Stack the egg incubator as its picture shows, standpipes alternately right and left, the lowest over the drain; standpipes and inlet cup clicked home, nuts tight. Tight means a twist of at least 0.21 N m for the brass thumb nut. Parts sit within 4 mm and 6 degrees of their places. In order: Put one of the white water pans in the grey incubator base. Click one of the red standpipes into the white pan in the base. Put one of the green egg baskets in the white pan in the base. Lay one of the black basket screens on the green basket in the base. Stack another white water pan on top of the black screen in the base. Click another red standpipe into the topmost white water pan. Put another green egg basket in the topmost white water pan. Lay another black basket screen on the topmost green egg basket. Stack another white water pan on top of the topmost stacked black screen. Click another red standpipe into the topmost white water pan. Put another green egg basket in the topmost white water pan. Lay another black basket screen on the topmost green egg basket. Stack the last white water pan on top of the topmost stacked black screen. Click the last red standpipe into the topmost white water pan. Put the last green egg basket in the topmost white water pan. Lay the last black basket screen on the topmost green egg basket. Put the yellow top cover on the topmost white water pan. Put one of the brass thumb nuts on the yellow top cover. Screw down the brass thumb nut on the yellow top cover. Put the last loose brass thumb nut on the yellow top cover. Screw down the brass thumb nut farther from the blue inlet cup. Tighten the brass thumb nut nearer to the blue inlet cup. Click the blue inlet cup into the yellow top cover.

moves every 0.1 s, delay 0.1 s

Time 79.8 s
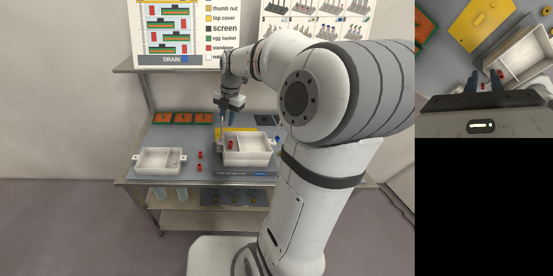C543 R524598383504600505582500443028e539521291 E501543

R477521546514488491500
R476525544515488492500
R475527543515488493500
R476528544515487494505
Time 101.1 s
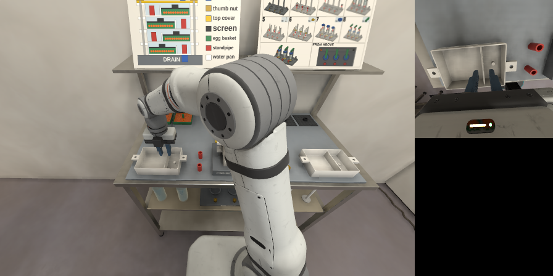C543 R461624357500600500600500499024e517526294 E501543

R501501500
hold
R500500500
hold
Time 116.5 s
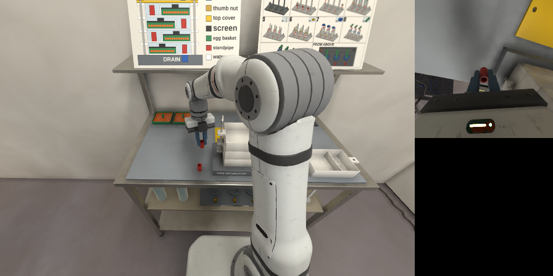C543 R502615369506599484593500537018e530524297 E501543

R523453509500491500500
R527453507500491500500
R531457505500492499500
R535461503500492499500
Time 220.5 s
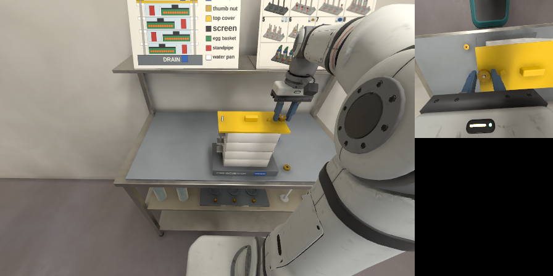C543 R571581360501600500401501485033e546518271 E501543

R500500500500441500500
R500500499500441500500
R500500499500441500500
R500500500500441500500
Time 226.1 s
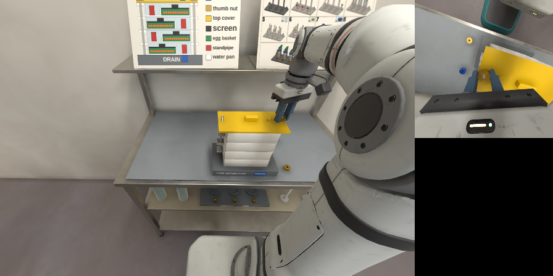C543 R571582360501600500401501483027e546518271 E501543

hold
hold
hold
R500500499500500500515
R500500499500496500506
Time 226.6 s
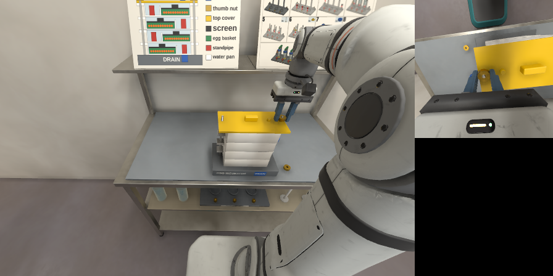C543 R571582360501600500400501505027e546518271 E501543

R500500499500476500500
R500500500500455500500
R500500500500443500500
R500500500500441500500
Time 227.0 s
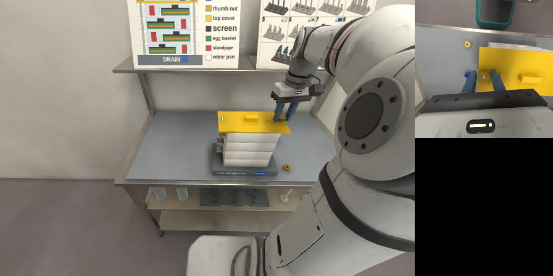C543 R571582360501600500406501465033e546518271 E501543

R500500500500440500500
R500500500500440500500
R500500500500441500500
R500500500500441500500
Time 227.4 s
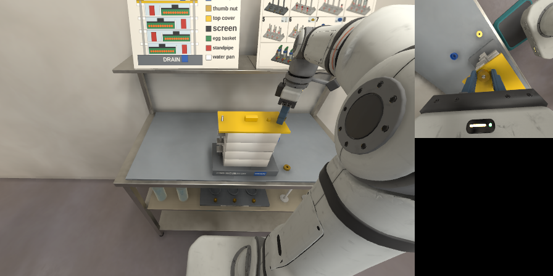C543 R571582360501600501463501407033e546518271 E501543

R500500500500441500500
R500500500500441500500
R500500500500441500500
R500500500500440500500
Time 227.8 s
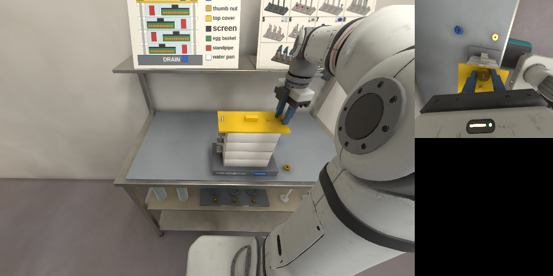C543 R571582360501600501544500410033e546518271 E501543

R500500500500440500500
R500499500500441499500
R500499500500441499500
R500500500500441500500
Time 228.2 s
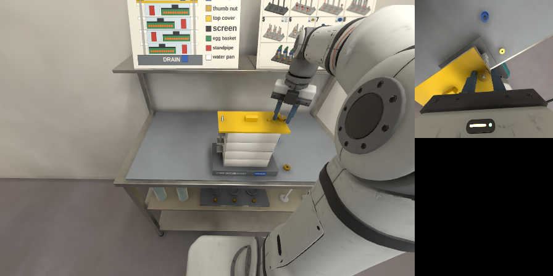C543 R571582360501600501593499462033e546518271 E501543

R500500500500441500500
R500500500500441500500
R500500500500440500500
R500500500500440500500
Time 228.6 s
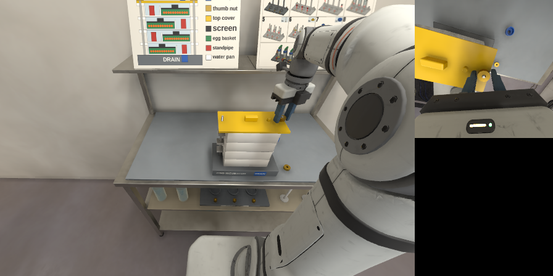C543 R571582360501600501585499552033e546518271 E501543

R501500500500441499500
R500499500500441499500
R500500500500441500500
R500500500500440500500
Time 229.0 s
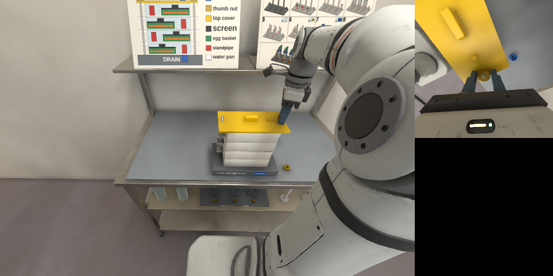C543 R571582360501600500518499598033e546518271 E501543

R500500500500441500500
R500499500500441500500
R500500500500441500500
R500500500500444500467
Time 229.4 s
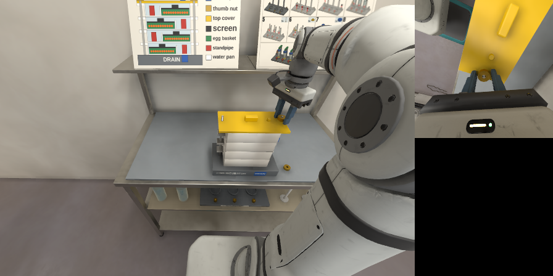C543 R571582360501600500440500580033e546518271 E501543

R500500499501463500500
R500500500500488500500
R500500500500520500500
R500500500500545500500
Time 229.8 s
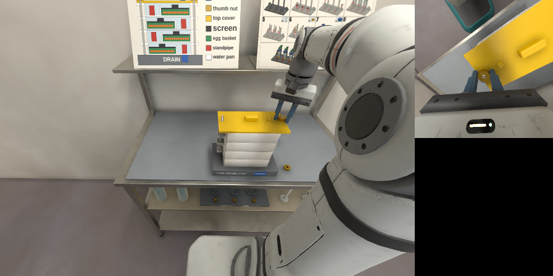C543 R571582360501600501412501548027e546518271 E501543

R500500500500558500500
R500500500500560500500
R500500500500559500500
R500500500500559500500
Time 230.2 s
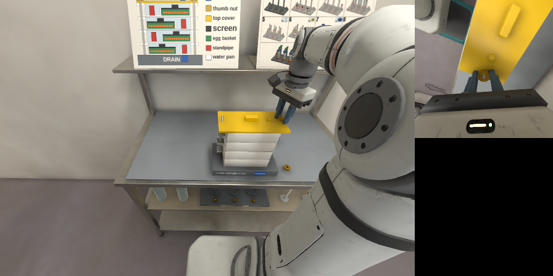C543 R571582360501600500475500597027e546518271 E501543

R500500500500559500500
R500500500500560500500
R500499500500560500500
R500499500500560500500
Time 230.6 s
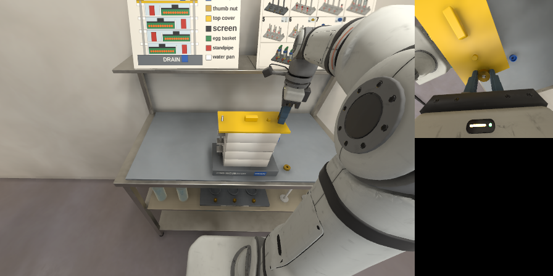C543 R571582360501600500555499584027e546518271 E501543

R500499500501559500500
R500499500501559500500
R500499500500559500500
R500499500500560501500
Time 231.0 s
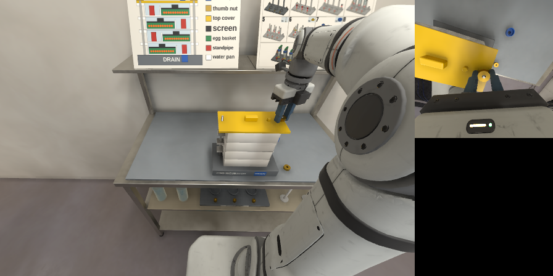C543 R571582360501600501599499516027e546518271 E501543

R500499500500560501500
R500499500500560500500
R500499500500559500500
R500499500500559500500
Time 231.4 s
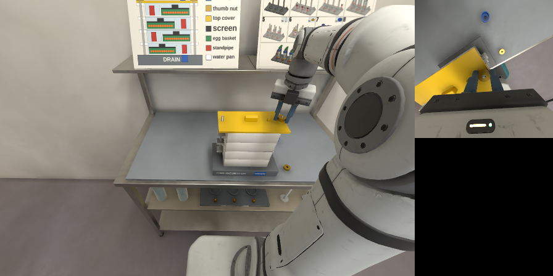C543 R571582360501600500578499437027e546518271 E501543

R500499500500560500500
R500499500500560500500
R500499500500559500500
R500499500500559500500
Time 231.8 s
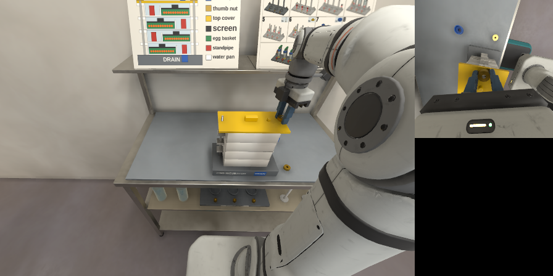C543 R571582360501600500506500400027e546518271 E501543

R500499500501560500500
R500499500501560500500
R500499500500559500500
R500499500500559500500
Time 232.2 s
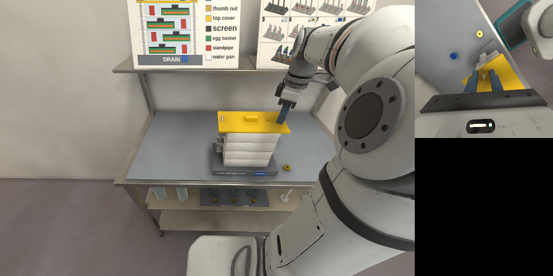C543 R571582360501600500430501429027e546518271 E501543

R500499500500560500500
R500499500500556500500
R500499500500536500500
R500499500500515500500
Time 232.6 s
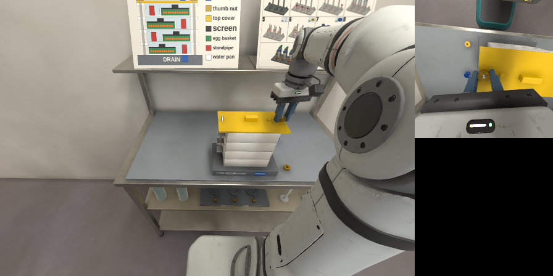C543 R571582360501600500400501500027e546518271 E501543

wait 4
R500498500
hold
hold
R500498500501500500515
R500499500501496500506
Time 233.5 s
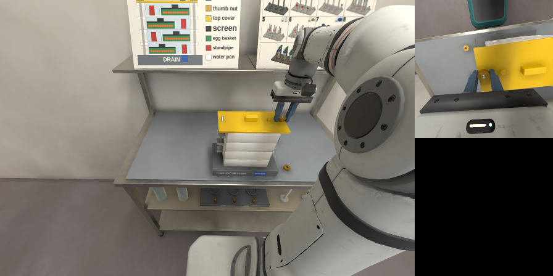C543 R571582360501600500400501505027e546518271 E501543

R500499500500476500500
R500499500500455500500
R500500500500443500500
R500500499500441500500
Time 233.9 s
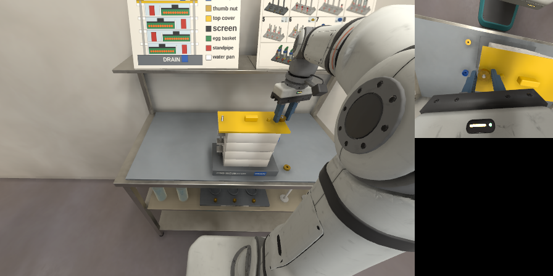C543 R571582360501600501411501455033e546518271 E501543

R500500499500441500500
R500500500500441500500
R500500500500441500500
R500500500500440499500
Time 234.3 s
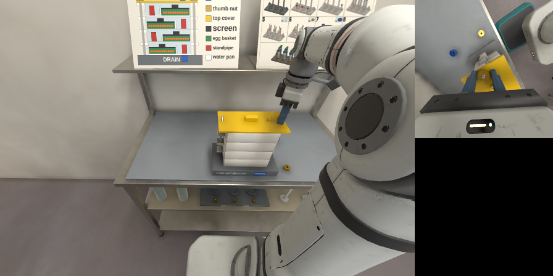C543 R571582360501600501473501404033e546518271 E501543

R500500500500440499500
R500500500500441500500
R500500500500441500500
R500500500500441500500
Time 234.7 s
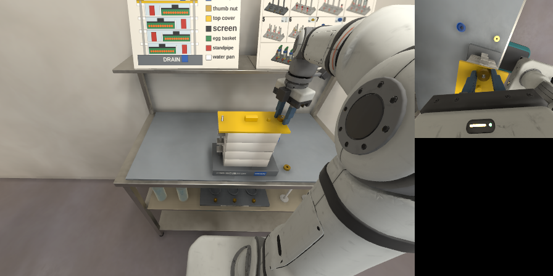C543 R571582360501600501544500410033e546518271 E501543

R500499500500441499500
R500500500500441500500
R500500500500440500500
R500500500500440500500
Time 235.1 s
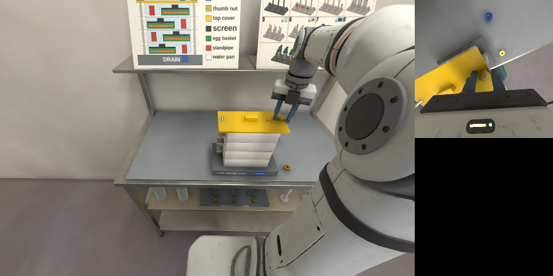C543 R571582360500600501598500482033e546518271 E501543

R500500500500441499500
R500500500500441499500
R500500500500441499500
R500499500500441500500
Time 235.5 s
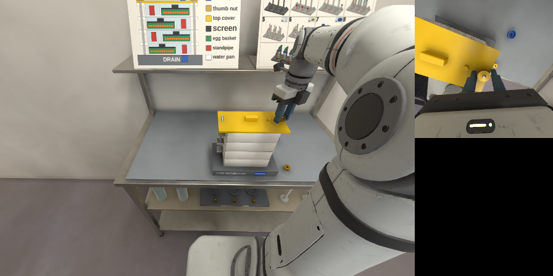C543 R571582360501600501579499561033e546518271 E501543

R500499500500440500500
R501500500500440500500
R500500500500441500500
R500500500500441500500
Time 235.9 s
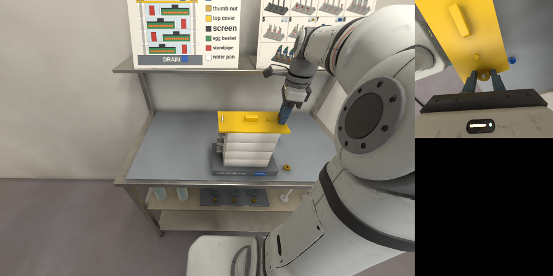C543 R571582360500600501508499600033e546518271 E501543

R500500500500441499500
R500500499500441499500
R500500499500441500500
R500500500500444500467
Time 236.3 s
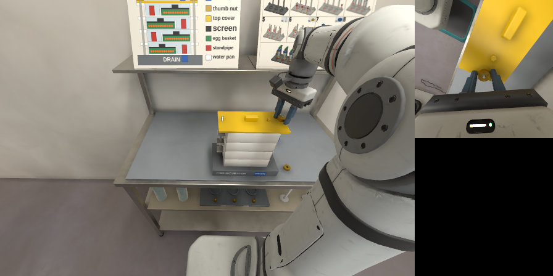C543 R571582360501600500432501573033e546518271 E501543

R500500500500463500500
R500499500500488500500
R500499500500520500500
R500499500500545500500
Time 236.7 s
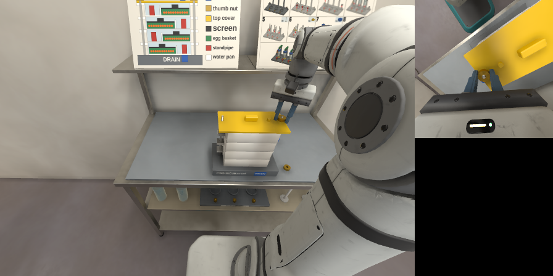C543 R571582360501600500418501557026e546518271 E501543

R500499500500557500500
R500499500501559500500
R500499500501560500500
R500499500500560500500
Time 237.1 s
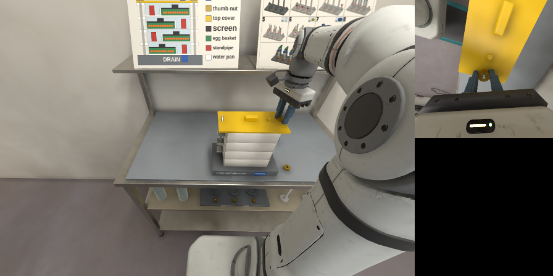C543 R571582360501600500485500599025e546518271 E501543

R500499500500560500500
R500499500500559500500
R500499500501559500500
R500499499501559500500
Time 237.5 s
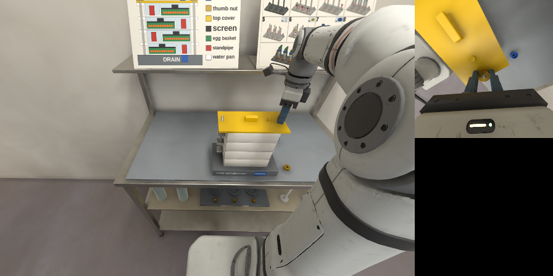C543 R571582360501600500563499578025e546518271 E501543

R500499499500560500500
R500499499500560500500
R500499499500560500500
R500499499500559500500
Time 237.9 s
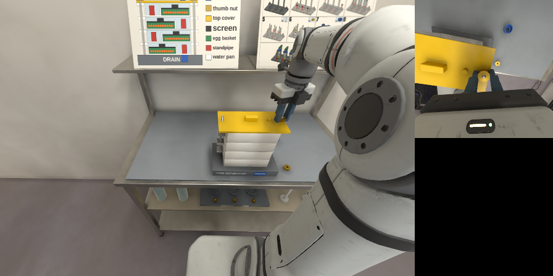C543 R571582360501600500599499516025e546518271 E501543

R500499499500559500500
R500499499501559500500
R500499499501560500500
R500499499500560500500
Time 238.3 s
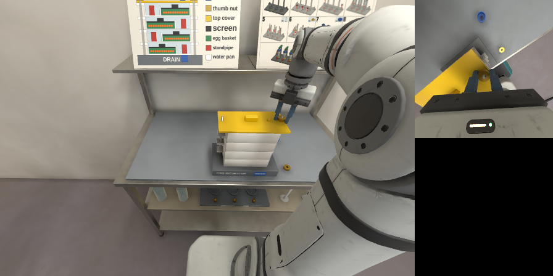C543 R571582360501600501571499430025e546518271 E501543

R500499499500560501500
R500499499500559501500
R500499499500559501500
R500499500500560500500
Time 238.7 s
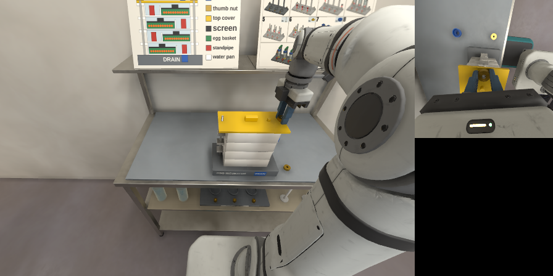C543 R571582360501600500496500400025e546518271 E501543

R500499500500560500500
R500499500500559500500
R500499500500559500500
R500498500501560500500
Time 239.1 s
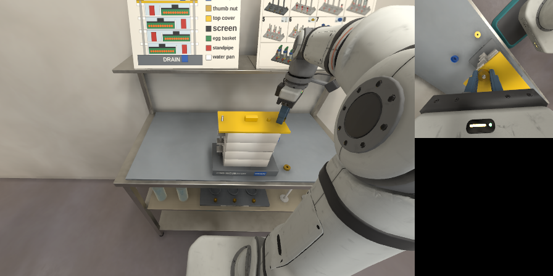C543 R571582360501600500430501428025e546518271 E501543

R500498500501560500500
R500498500500556500500
R500498500500536500500
R500498500500515500500
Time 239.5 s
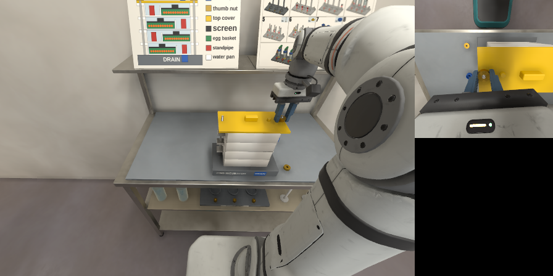C543 R571582360501600500400501503025e546518271 E501543

hold
hold
hold
hold
R500498500500500500514
R500498500500500500509
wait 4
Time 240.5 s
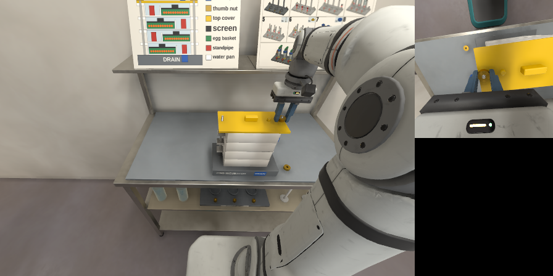C543 R571582360501600500400501506028e546518271 E501543

hold
hold
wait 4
R500501500
hold
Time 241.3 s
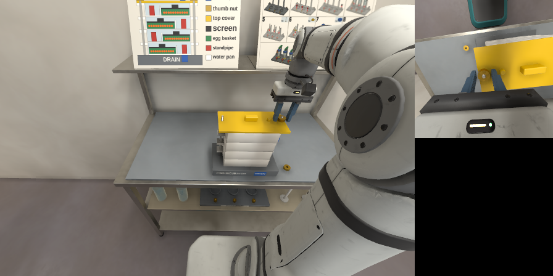C543 R571582360501600500400501506034e546518271 E501543

hold
hold
R501486499501495500500
R502473499501489500504
R508470496500481500500
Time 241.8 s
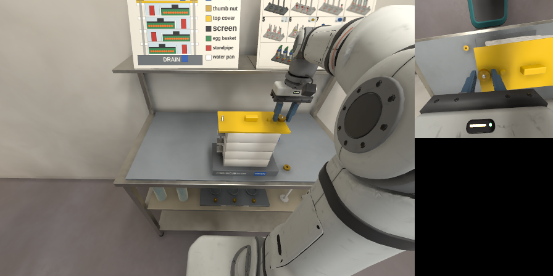C543 R571578360501600501400501501034e546518270 E501543

R514477494500473500503
R521485492500469500500
R525492490500468500500
R526501490500468500500
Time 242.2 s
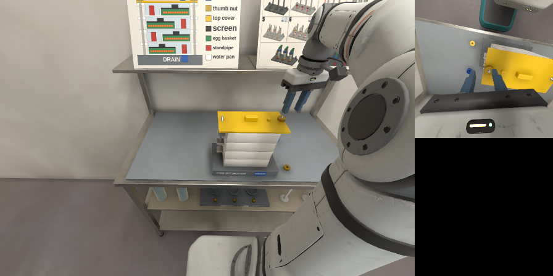C543 R578570358501600501406501465037e547518270 E501543

R525508491500467500500
R523514491500467500505
R521518492500468500503
R518521494500468500500
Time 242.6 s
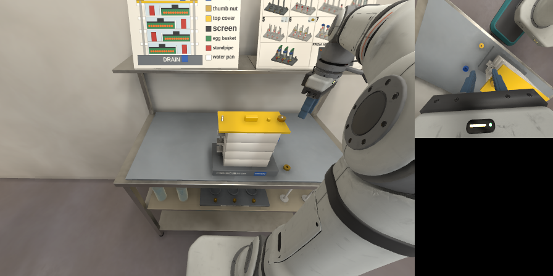C543 R587574354500600501432500427040e547518270 E501543

R516523494500468499500
R513524495500467499500
R511525496500467500503
R509526497500468500500
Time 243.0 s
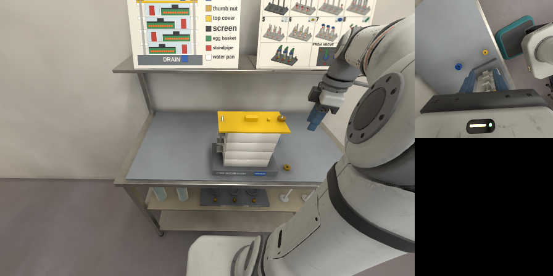C543 R594583352500600500471500404040e549518272 E501543

R507527497500468500504
R505527497501468500500
R503527498501468500500
R502527498500468499500
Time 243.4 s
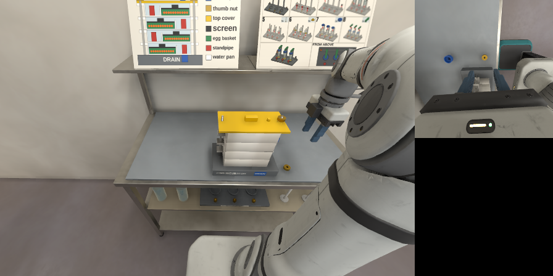C543 R596594351499600501516501401044e550518273 E501543

R500527499500468499500
R499527499500468500500
R498527499501468500500
R497527499501468500500
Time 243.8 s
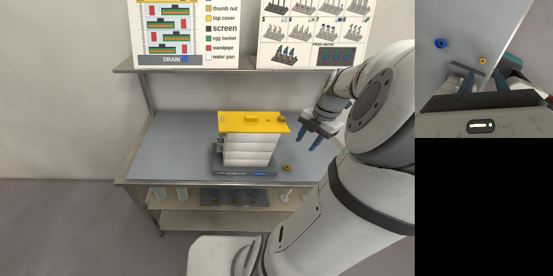C543 R596606350500600500558500419044e551518275 E501543

R495526499500468500500
R495526500500468500500
R495526500500468499500
R495526500501468500500
